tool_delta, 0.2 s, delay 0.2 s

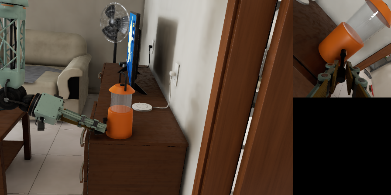R -144 461 931, 93 34 11, 30 -59 -74, 21. Camera 505, 3 32 95, 100 -10 0

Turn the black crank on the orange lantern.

R504484498527498556495
